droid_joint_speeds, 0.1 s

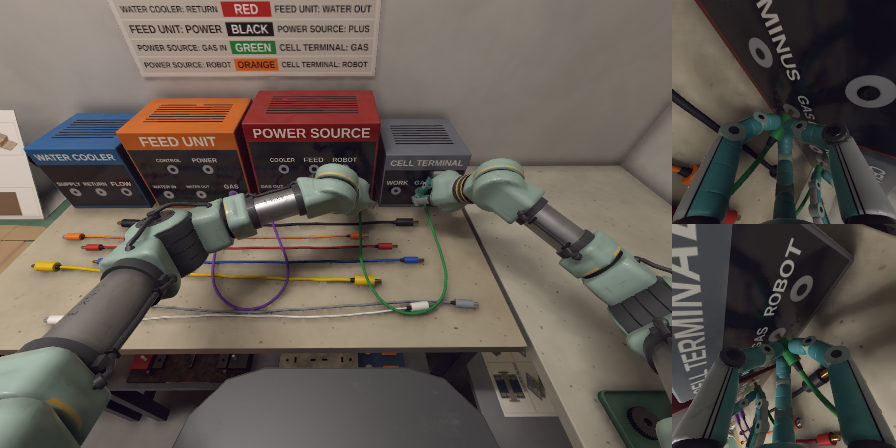R joints 55 43 -51 97 66 -69 -117, 673 -228 70, 71 26 -66, -69 9 -71, 10, tips 0 -10 145, 14 6 146, -12 6 145. L joints 71 11 -79 85 53 -78 -80, 671 -60 60, 70 -26 -66, 70 9 71, 8, tips 0 8 144, 13 -5 146, -13 -6 146. Torso joints 341. Base. Head 0 45. Camera 107 -2 528, 71 0 -71, 0 -100 0

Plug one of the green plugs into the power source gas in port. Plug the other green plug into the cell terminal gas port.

[0.01, -0.01, 0.00, -0.02, 0.01, 0.00, -0.02, 1.00, 0.000, 0.019, -0.011, -0.042, -0.027, -0.029, 0.020, -0.012, -0.013, 0.00, 0.00, 0.00, -0.01, 0.00, 0.00, 0.00, 1.00, 0.000, -0.023, -0.012, -0.026, 0.019, -0.024, 0.033, 0.016, -0.021, 0.000, 0.000, 0.000, 0.00, 0.00, 0.00]
